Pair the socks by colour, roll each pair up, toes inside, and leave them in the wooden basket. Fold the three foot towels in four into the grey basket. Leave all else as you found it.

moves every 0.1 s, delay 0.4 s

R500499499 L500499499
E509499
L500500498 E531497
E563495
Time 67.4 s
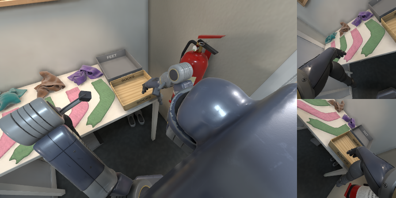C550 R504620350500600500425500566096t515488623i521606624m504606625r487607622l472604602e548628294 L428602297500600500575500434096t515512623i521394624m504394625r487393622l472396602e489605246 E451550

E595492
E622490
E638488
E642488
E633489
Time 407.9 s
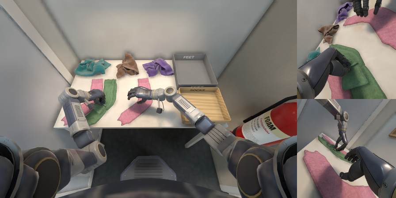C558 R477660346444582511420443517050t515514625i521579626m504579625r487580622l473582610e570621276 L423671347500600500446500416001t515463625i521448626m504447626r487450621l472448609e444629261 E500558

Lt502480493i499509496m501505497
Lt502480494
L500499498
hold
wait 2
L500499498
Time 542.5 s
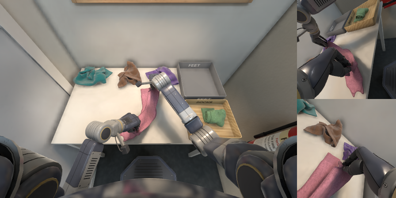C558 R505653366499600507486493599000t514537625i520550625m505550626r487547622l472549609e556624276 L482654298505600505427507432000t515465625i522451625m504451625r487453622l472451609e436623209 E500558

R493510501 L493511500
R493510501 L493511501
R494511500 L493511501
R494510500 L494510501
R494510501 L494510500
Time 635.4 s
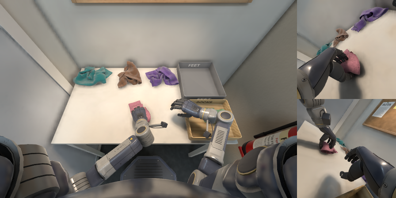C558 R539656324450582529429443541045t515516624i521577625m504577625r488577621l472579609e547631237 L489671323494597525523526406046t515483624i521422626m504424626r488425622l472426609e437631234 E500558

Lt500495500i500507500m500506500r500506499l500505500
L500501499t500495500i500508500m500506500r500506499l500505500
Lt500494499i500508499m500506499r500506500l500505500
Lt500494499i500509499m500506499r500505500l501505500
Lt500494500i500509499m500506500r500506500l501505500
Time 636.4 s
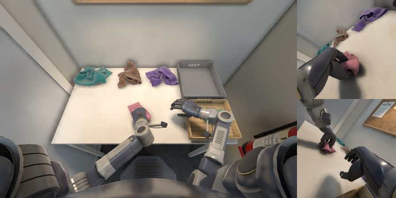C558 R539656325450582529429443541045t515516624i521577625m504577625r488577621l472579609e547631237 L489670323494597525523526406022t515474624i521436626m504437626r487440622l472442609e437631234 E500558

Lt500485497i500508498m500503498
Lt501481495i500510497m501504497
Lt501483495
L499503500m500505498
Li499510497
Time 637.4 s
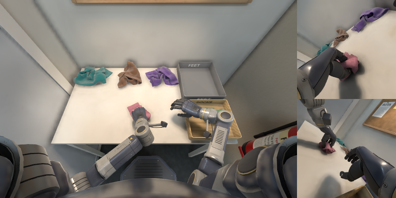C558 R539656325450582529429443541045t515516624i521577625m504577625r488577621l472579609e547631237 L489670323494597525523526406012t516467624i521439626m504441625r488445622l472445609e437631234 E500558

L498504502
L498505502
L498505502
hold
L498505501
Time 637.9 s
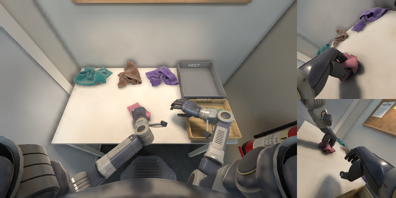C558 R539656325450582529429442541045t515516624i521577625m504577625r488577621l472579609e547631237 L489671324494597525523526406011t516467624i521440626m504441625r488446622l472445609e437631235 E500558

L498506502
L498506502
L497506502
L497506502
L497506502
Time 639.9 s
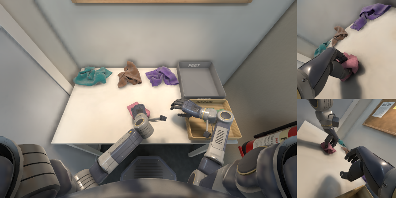C558 R539656325450582529429442541045t515516624i521577625m504577625r488577621l472579609e547631237 L488670327496599516525517405011t516467624i520440626m504442625r488446622l472445609e441631237 E500558

L498494502489498497500m501504498r500502499
L498494503489498496500t501486495
L498494504488498496500
L498495504488498497500
L498496503489498497500t501486496m500504499
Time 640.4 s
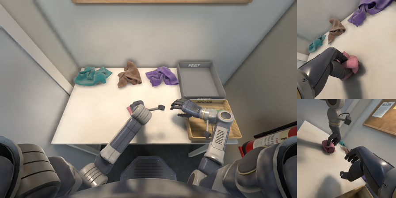C558 R539656324450582529429443541045t515516624i521577625m504577625r488577621l472579609e547631237 L488666327501600497528497404010t516467624i520440626m504442625r488446622l472445609e448632242 E500558

L498496503489498496500
L497496504488498496500
L497496504488498496500t501485495i500509497
L497497504489498496500m500504498
L497497504489499496500
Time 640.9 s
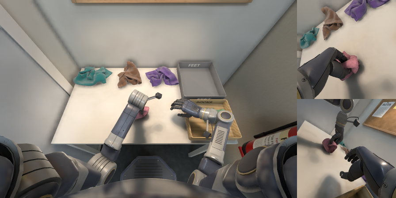C558 R539656324450582529429443541045t515516624i521577625m504577625r488577621l472579609e547631237 L487663328509596474531472409010t516467624i520441626m504442625r488446622l472446609e455631251 E500558

L497498505489499496500
L497498505490499496500r500502500
L497498504490499496500
L497499503492499497500
L498499502495499498500
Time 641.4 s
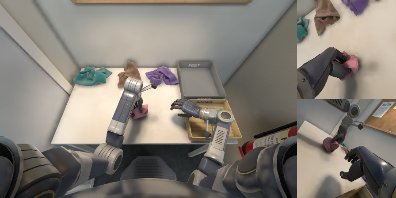C558 R539656324450582529429443541045t515516624i521577625m504577625r488577621l472579609e547631236 L486661330518587454531451419009t516467624i521441625m504443625r488446622l472446609e461628262 E500558

hold
hold
L499500499500500500500
hold
hold
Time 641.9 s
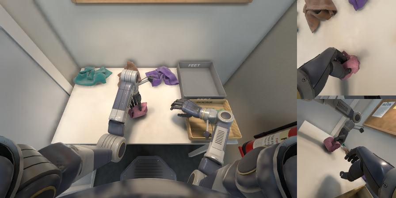C558 R539656324450582529429443541045t515516624i521577625m504577625r488577621l472579609e547631236 L485660332524577441528436428009t516467624i521441625m504443625r487447622l472446609e463624270 E500558

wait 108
L499500500499499500500
L498502502
L497503503498499499500
L497503504498499499500
L496503505498498499500
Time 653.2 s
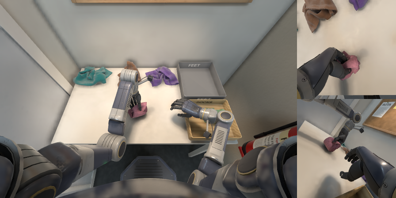C558 R539656324450582529429442541045t515516624i521577625m504577625r488577621l472579609e547631236 L485660332524577440528436429009t516467624i521441625m504443625r487447622l472446609e463624270 E500558

L496504505498498499500
L496504505498499499500
L496503506
L496503506
L496503505
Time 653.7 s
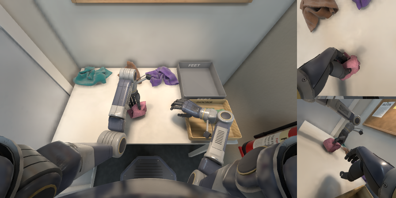C558 R539656324450582529429443541045t515516624i521577625m504577625r488577621l472579609e547631236 L484662334527574438530432432009t516467624i521441625m504443625r487447622l472446609e464623273 E500558

L496503505
L496503505
L496503505
L496502504
L497502503
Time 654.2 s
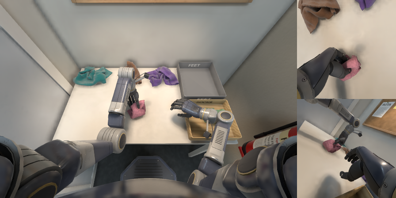C558 R539656324450582529429443541045t515516624i521577625m504577625r488577621l472579609e547631236 L482664337528573437529431434009t516467624i521441625m504443625r487447622l472446609e463622276 E500558

L498501503
hold
hold
hold
hold
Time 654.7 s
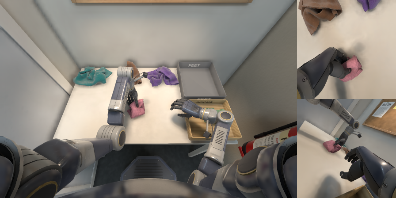C558 R539656324450582529429443541045t515516624i521577625m504577625r488577621l472579609e547631236 L480666340528573437529431434009t516467624i521441625m504443625r487447622l472446609e463620278 E500558

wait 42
L499502501
L498503503
L497503504
L497503503
L498502501
hold
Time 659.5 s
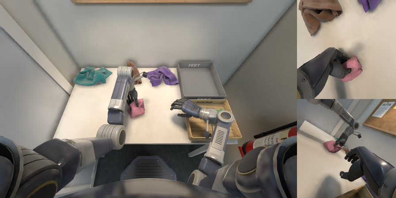C558 R539656324450582529429442541045t515516624i521577625m504577625r488577621l472579609e547631236 L480667341528573437529431433009t516467624i521441625m504443625r487447622l472446609e463620279 E500558

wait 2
L500499500
L499499501t500490497i500505498m500501499r500497500l500497500
L499499502t499499499i500498499m500495500r500492499l499491500
L499499501t499505500i500493500m500492500r500491499l500491500
L499499501t499506500i500493500m500492500r500491499l499490500
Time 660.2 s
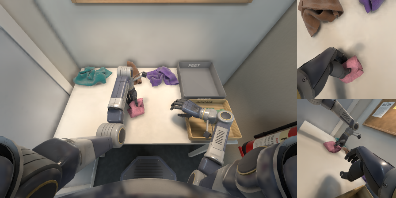C558 R539656324450582529429442541045t515516624i521577625m504577625r488577621l472579609e547631236 L479668343528573437529431433009t516467624i521441625m504443625r487447622l472446609e463619280 E500558

L499499501t500505500i500495500r500493500l501493500
L499499500t500503500i500498500m500498500
Lt500502500
Lt500501500i500501500m500501500
Lt500499500
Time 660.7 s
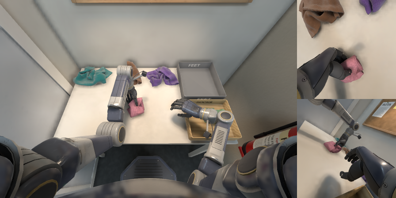C558 R539656324450582529429443541045t515516624i521577625m504577625r488577621l472579609e547631236 L479668344528573437529431433023t515472624i521434625m504434625r487436621l471434609e463619281 E500558

Lt500496500r500505500l500504500
Lt501491498i500503499
L499499501501500500500t501490498i500504499m500502499l500504500
L498498503t500494499r500502500
L497496506502500501500t500498500i500501500m500501500
L496495508503500501500t500501500l500501500
L496494508504500501500r500501500l500502500e503497504
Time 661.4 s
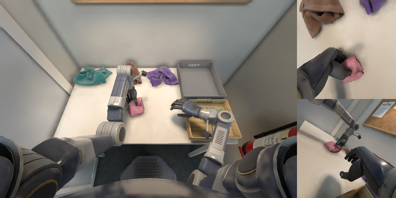C558 R539656324450582529429443541045t515516624i521577625m504577625r488577621l472579609e547631236 L479667344528573437529431433022t515471624i521434625m504434625r487437622l472434609e463619281 E500558

L496492507504500502500t500501500
L497490505506500503500i500500501r500501500
L497489503507501503500t500501500
L498488502508502503500
L498486501508501503500r500501500
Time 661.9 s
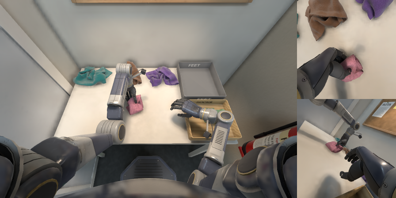C558 R539656324450582529429443541045t515516624i521577625m504577625r488577621l472579609e547631236 L477666348527576440530435431018t516468623i521436625m504435625r487439622l472437609e463618282 E500558

L499486500507501503500
L499486500507501503500
L499488500506501503500t500500501
L500490499505501502500t500503501i500498500m500499501r500493500l500493500
L500493499
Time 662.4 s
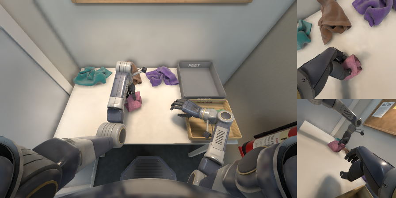C558 R539656324450582529429442541045t515516624i521577625m504577625r488577621l472579609e547631236 L475660351521584451533446422019t515470624i521435626m504435625r487439622l472438609e463620279 E500558

Lm500499500
L499499499
hold
hold
hold
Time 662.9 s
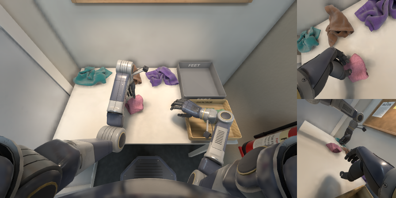C558 R539656324450582529429442541045t515516624i521577625m504577625r488577621l472579609e547631236 L475654351517590459533456417022t515472624i521434626m504434626r487435622l472433609e463621277 E500558

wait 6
R495496500499502499500t500499500i500502500m500502500r500502500l501502500 L496494500503501501500t500501500i500499500m500499500r500499500l500499500
R490492501498504498500t500490500i500510500m500510500r500510500l501510500 L491489500506502502500t500509500i500491500m500491500r500491500l500491500
R485487502498506496500t500482500i500518500m500518500r500517500l500517497 L486484500508504503500t500511500i500490500m500490500r500490500l500490500
R481484502497508495500t500477500i500523500m500523500r500523500l499519494 L483480501510505503500m500492500
R478485503497509495500t500481498i500518499m500520500l500513494 L480479501512505504500
R477489504496509495500t500489498l500508496 L477480500513506504500
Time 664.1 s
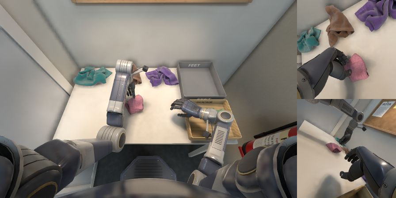C558 R538656324451582529429443542046t515516624i521577625m504577625r488578621l472579609e546631236 L474653351516590460533457416024t515473624i521433626m504434625r487433622l472431609e463621276 E500558

R475493505495509495500i500503499r500505500 L476482499513506503500
R475496505495509495500r500504500 L475484498512505503500
R475497506494509495500 L474485498512505502500
R474497506494509495500e503501500 L473485497511505501500
R474497506494508496500 L472486497511504502500
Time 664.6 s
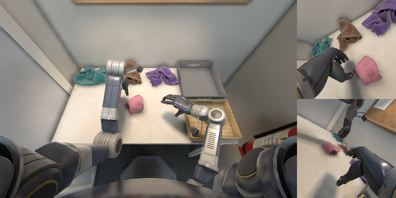C558 R529650326461587530432451554096t515490624i521604625m504604626r488603622l472601604e542630229 L466645353508597476528475407044t515483624i521424626m504423625r487423622l472421609e459625271 E500558

R475498506494509496500 L472487498512504502500
R474498506494509496500 L472488498511505501500
R473498506494508496500 L471489497511505501500
R473498507494508495500 L469490497511505502500
R473499507494509495500 L468491498511504502500
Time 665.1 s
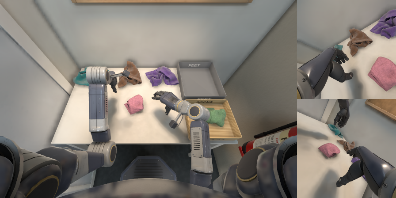C558 R515648330476594524439466572096t515488623i521606624m504607626r487607622l472604602e543630228 L450635353502600500519500402045t515483624i521424626m504423625r487423622l472421609e454628264 E500558

R473499508494509496500 L468492498512504501500
R473499508494509496500 L468493497512505501500
R473499507494509496500 L469495497511504501500
R475499507495508497500 L471496498510504501500
R480499506496506498500 L476498498508503501500
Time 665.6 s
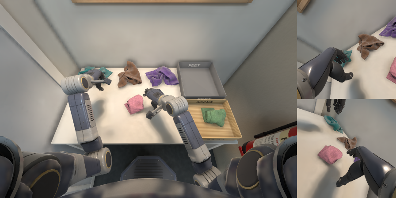C558 R500647334488598515449481584096t515488623i521606624m504607626r487607622l472604602e557632243 L433629353500598521509521403045t515483624i521424626m504423625r487423622l472421609e450630256 E500558

R486499503497505499500 L482499498505502501500
R493499501 L492499498503501501500
hold
R501499499500500500500 L501499499500500500500
hold
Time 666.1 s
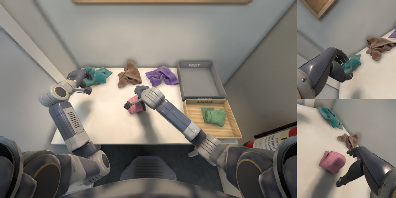C558 R487647338497600506460493592096t515488623i521606624m504607626r487607622l472604602e560626270 L417627353500592540501540408045t515483624i521424626m504423625r487423622l472421609e448631252 E500558

hold
hold
hold
L502499499
R502500498
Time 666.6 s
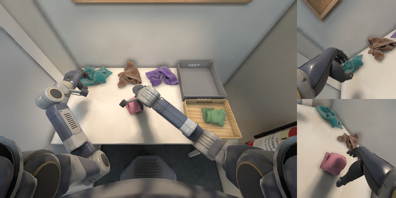C558 R485647338498600505463495593096t515488623i521606624m504607626r487607622l472604602e559625273 L414627353500591542500542409045t515483624i521424626m504423625r487423622l472421609e448631253 E500558

hold
hold
hold
R497501502500499500500
R493503504500498500500
R490506505500497500500
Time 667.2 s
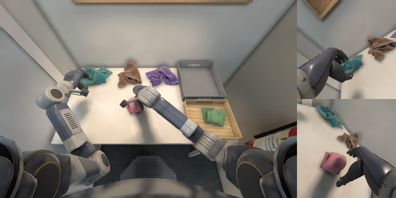C558 R485647338498600505463495593096t515488623i521606624m504607626r487607622l472604602e559625272 L415627353500591542500542409045t515483624i521424626m504423625r487423622l472421609e448631253 E500558

R489508506499496499500
R488509507499496499500
R489511507499496500500
R491512505499496500500e499495509
R493513504499496500500
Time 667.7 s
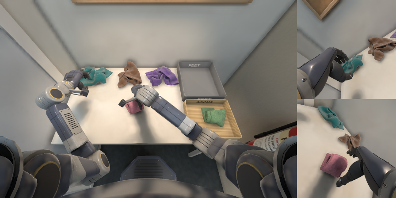C558 R482649340498600504460495592096t515488623i521606624m504607626r487607622l472604602e558624275 L415627353500591542500542409045t515483624i521424626m504423625r487423622l472421609e448631253 E500558

R496514503500496500500
R498514500500496500500
R500515499
R501516499
R501517499
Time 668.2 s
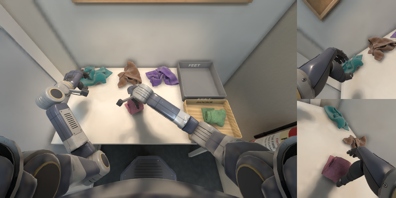C558 R476655343499600502453498588096t515488623i521606624m504607626r487607622l472604602e556621281 L415627353500591542500542409045t515483624i521424626m504423625r487423622l472421609e448631252 E500558

R500517499
R500516499
R501514499
R501511499
R501508499
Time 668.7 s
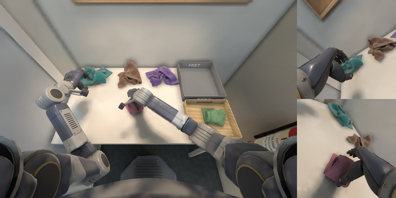C558 R476664344499600502450498587096t515488623i521606624m504607626r487607622l472604602e556622279 L415627353500591542500542409045t515483624i521424626m504423625r487423622l472421609e448631252 E500558

hold
hold
hold
hold
Rt500508501i500492501m500491499r500492500l500494503
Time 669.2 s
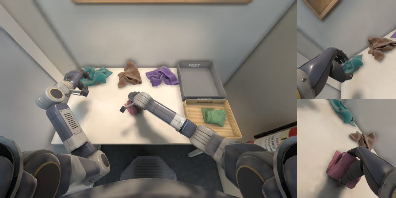C558 R476672344499600502450498587096t515488623i521606624m504607626r487607622l472604602e556623277 L415627353500591542500542409045t515483624i521424626m504423625r487423622l472421609e448631252 E500558

Rt500512501i500488501m500488499r500488500l500491505
Rt500514501i500489500m500488500r500489500
Rt500513500i500493498m500487500r500489500l500494503
Rt500513500i500491499m500487500r500488500l501492503
Rt500513500i500487500m500488500r500488500l501490502
Rt500512500i500486500m500488500r500488500l500489501
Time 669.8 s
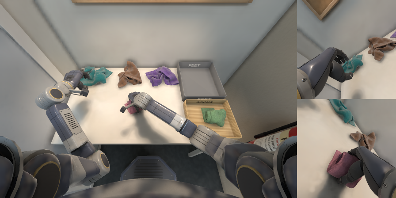C558 R476672344499600502450498587083t515497624i521595627m504597625r488597622l472597606e556623277 L415627353500591542500542409045t515483624i521424626m504423625r487423622l472421609e448631252 E500558

Rt500510500i500488500m500488500r500488500l500489500
Rt500509500i500488500m500488500r500488500l500489500
Rt500509500i500496500m500495500r500495500l500489500
Rt500503500i500496500m500496500r500495500l500496500
Rt500504500i500496500l500497500
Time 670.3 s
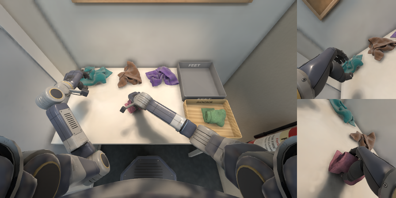C558 R476672344499600502450498587050t515514624i521580625m504579625r488581622l473584610e556623277 L415627353500591542500542409045t515483624i521424626m504423625r487423622l472421609e448631252 E500558

R500501499t500502499i500499500m500499500r500494500l500496500
Rt500507499i500498500m500499500r500495500l500495500
Rt501512497i500496499m500497499r500496500l500495500
Rt501513497i500494499
Rm500497499r500498500
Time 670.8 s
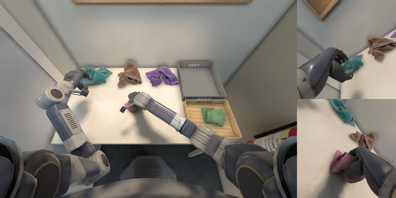C558 R476672344499600502450498587032t515522625i521570625m504569625r488569622l472572609e556623277 L415627353500591542500542409045t515483624i521424626m504423625r487423622l472421609e448631252 E500558

Rr500498499
Rt500505499m500497500r500497499l500499500
Rt500504500m500498500
Rt500503500r500498500l500499500
Rt499502500i500498500r500498500l500498500
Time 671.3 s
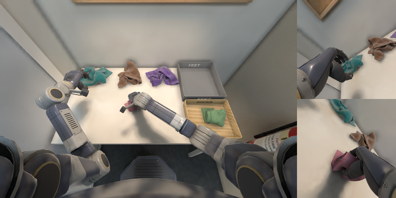C558 R476672344499600502450498587020t516531623i521566625m504566624r487565622l472565610e556623277 L415627353500591542500542409045t515483624i521424626m504423625r487423622l472421609e448631252 E500558

Rt499501500i500499500
Rt499500500m500499500r500498500
Rr500498500
Rt499500500i500499500
Ri500500501
hold
R501500500l500499500
Ri500499499r500498500
Rm500499500
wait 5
R500501499
hold
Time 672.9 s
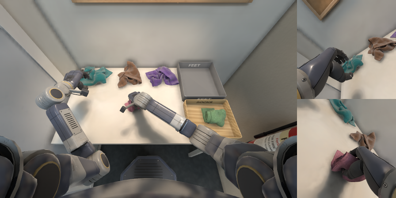C558 R476672344499600502450498587023t516527624i521566625m504565625r487561622l472562610e556623277 L415627353500591542500542409045t515483624i521424626m504423625r487423622l472421609e448631253 E500558

R501500499
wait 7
R500497500
R501492500
R501487499
R501484499
R500482499
R501482498e502496507
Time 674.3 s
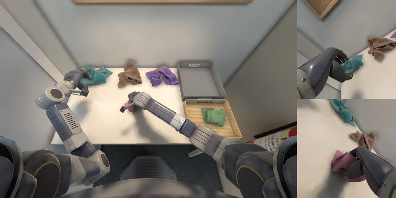C558 R476672344499600502450498587023t516527624i521566625m504565625r487561622l472562610e555623277 L415627353500591542500542409045t515483624i521424626m504423625r487423622l472421609e448631253 E500558

R501483498
R501483498500501500500
R503484498
R505484497501502501500
R507485496501503501500
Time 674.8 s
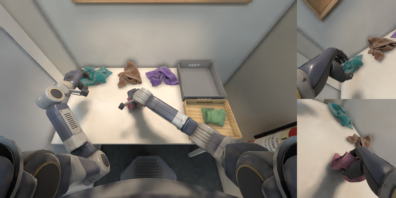C558 R476663344499600502450498587023t515527624i521566625m504565625r487561622l472562609e556622279 L415627353500591542500542409045t515483624i521424626m504423625r487423622l472421609e448631252 E500558

R509486495
R511486495500502500500
R512486494501503500500
R514487493501503500500
R515488493501502500500
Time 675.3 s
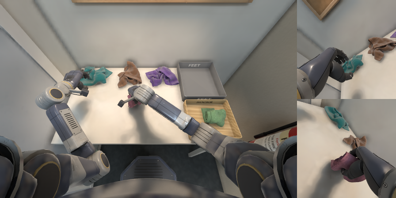C558 R478655343498600503453497588023t515527624i521566625m504565625r487561622l472562609e557622279 L415627353500591542500542409045t515483624i521424626m504423625r487423622l472421609e448631252 E500558

R516489493500502500500
R515490494500502500500
R512492495501502500500
R509494496
R505497496
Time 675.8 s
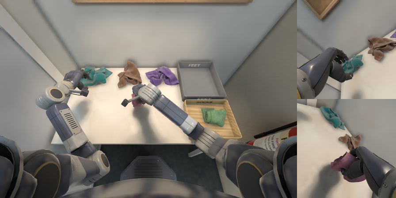C558 R484648340498600504457495590023t515527624i521566625m504565625r487561622l472562609e560624274 L415627353500591542500542409045t515483624i521424626m504423625r487423622l472421609e448631252 E500558

R502499498
hold
hold
hold
hold
